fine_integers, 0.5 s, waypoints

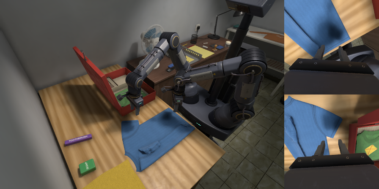R 529 -185 119, 0 0 -100, -3 -100 0, 44. L 302 -71 105, 0 1 -100, -62 -78 0, 46. Base. Camera 887 339 802, -46 -59 -66, -80 60 2
52900,-18464,11946,31375,-508,-56,4425,30241,-7137,10529,-29613,10340,45,4626,0,0,0

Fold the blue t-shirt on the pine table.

58632,-19492,5465,31424,70,69,4425,27753,-13235,5465,-28988,12007,76,4626,-3,-6,-1
